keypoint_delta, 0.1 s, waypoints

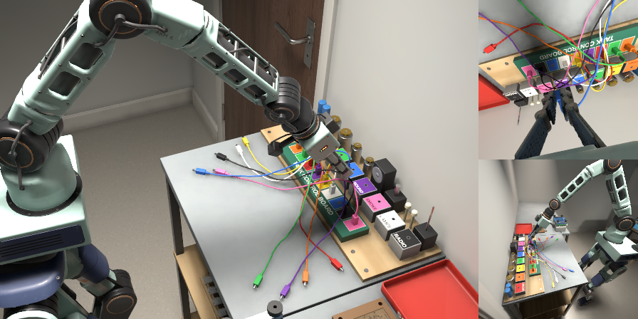R 226 863 925, 52 82 22, -38 0 92, 11. Base. Camera 1009, 0 67 74, 100 0 0

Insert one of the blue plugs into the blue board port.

R498501499496500510504500490 B500500500
